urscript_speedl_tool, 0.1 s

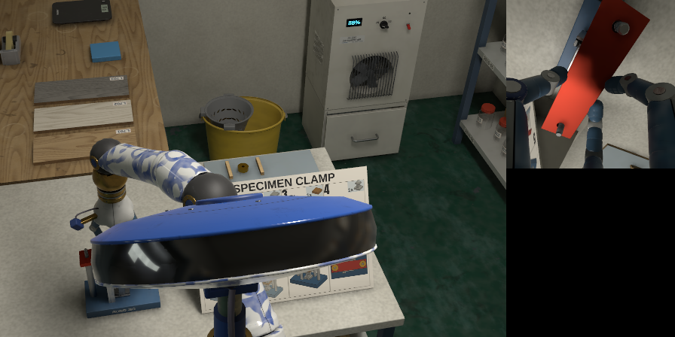R -281 1201 1153, -2 100 -6, -18 6 98, 39, tips 0 -36 147, 18 16 143, -16 17 144. Base. Camera 1362, 1 64 77, 100 -2 0

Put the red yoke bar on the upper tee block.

speedl(in_tool([0.000, 0.003, 0.025, 0.00, 0.00, 0.00]), a=5)
rq_move(212)
set_thumb([0.000, 0.000, 0.000])
set_index([0.000, 0.000, 0.000])
set_middle([0.000, 0.000, 0.000])
set_base([0.000, 0.000, 0.00])
